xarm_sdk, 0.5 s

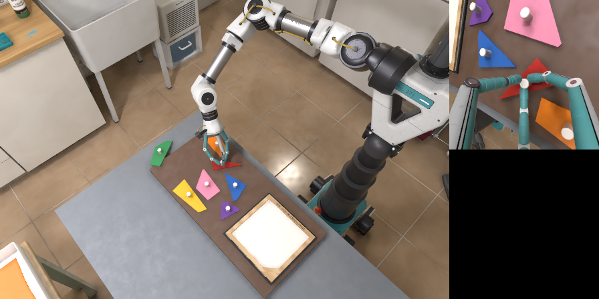R 428 -410 41, 17 49 -86, -28 -81 -52, 10, tips 0 -10 199, 11 6 199, -11 6 199. Base. Camera 881 90 1233, -36 -38 -85, -73 69 0
arm.set_servo_cartesian([427.7, -409.8, 41.5, -148.8, 0.0, -19.3])
arm.set_gripper_position(50)
arm.move_thumb(0.0, -10.1, 199.0)
arm.move_index(10.9, 5.6, 199.0)
arm.move_middle(-10.6, 6.0, 199.0)
base.move(0.0, 0.0, 0.0)

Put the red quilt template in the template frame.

arm.set_servo_cartesian([427.5, -410.0, 71.0, -148.8, 0.0, -19.2])
arm.set_gripper_position(0)
arm.move_thumb(0.0, -0.5, 195.7)
arm.move_index(-3.1, -1.0, 193.1)
arm.move_middle(2.6, -1.8, 193.5)
base.move(0.0, 0.2, 0.0)
